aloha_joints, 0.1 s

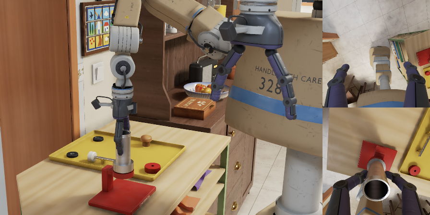R joints -27 127 -2 132 -44 4 -73, 251 -434 165, 1 1 -100, -82 -57 -1, 36, tips 0 -26 145, 0 26 146. L joints 150 -12 -141 72 -40 74 -89, 404 68 433, 0 0 -100, 0 -100 0, 126, tips 0 75 146, 0 -74 147. Torso joints 639. Base. Camera 1030 451 633, -70 -66 -28, -69 72 2
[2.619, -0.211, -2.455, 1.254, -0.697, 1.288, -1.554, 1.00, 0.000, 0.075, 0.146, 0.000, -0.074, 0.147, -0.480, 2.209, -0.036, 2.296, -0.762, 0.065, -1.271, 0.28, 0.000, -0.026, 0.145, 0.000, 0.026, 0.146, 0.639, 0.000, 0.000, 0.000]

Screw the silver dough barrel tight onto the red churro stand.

[2.622, -0.210, -2.455, 1.255, -0.697, 1.291, -1.555, 1.00, 0.000, 0.075, 0.146, 0.000, -0.074, 0.147, -0.475, 2.222, -0.046, 2.303, -0.748, 0.066, -1.003, 0.17, 0.000, 0.003, 0.133, 0.000, -0.015, 0.126, 0.638, 0.000, 0.000, 0.000]
